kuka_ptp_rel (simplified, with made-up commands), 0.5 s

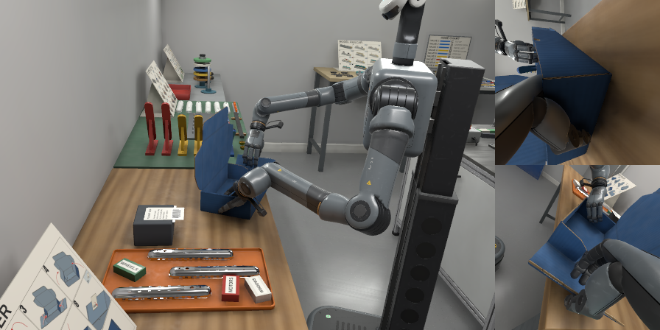R joints 32 60 -43 91 107 -63 -72, 528 -227 51, 1 9 -100, 2 100 9, 27, tips 17 24 123, 25 68 124, 6 68 125, -14 68 121. L joints 1 35 -28 111 48 -42 -85, 540 137 23, 71 -1 -70, 8 99 6, 5, tips 16 -23 124, 24 -45 116, 6 -45 112, -13 -44 109. Torso joints 703. Base. Camera 173 1364 693, 22 -90 -37, -97 -26 5

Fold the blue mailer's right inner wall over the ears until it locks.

R: PTP_REL {A1 -0.03, A2 0.03, A3 0.00, A4 0.13, A5 -0.04, A6 0.04, A7 0.09}
R: GRIP(20.3)
R: SET_thumb({thumb_x 0.3, thumb_y 2.3, thumb_z 0.1})
R: SET_index({index_x -0.2, index_y -2.3, index_z -0.3})
R: SET_middle({middle_x 0.0, middle_y -5.1, middle_z -1.1})
R: SET_ring({ring_x 0.8, ring_y -4.1, ring_z 0.0})
L: PTP_REL {A1 0.00, A2 0.02, A3 0.01, A4 -0.01, A5 0.05, A6 0.02, A7 -0.03}
L: GRIP(0.0)
